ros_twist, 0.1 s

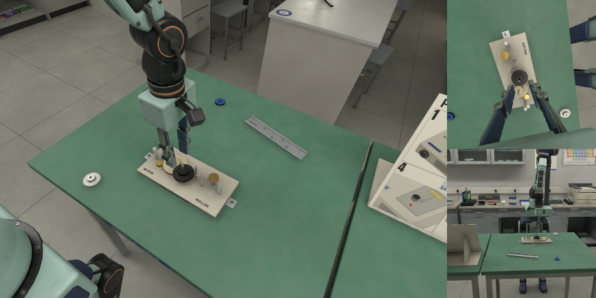R 389 -20 111, 1 0 -100, -100 -1 -1, 38. Base. Camera 109 -293 564, 58 31 -75, 52 -85 5

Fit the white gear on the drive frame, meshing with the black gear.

twist: {linear: {x: -0.108, y: 0.155, z: -0.002}, angular: {x: 0.01, y: -0.03, z: 0.00}}
gripper: {position: 0.034}
cmd_vel: {linear: {x: 0.000, y: 0.000}, angular: {z: 0.00}}
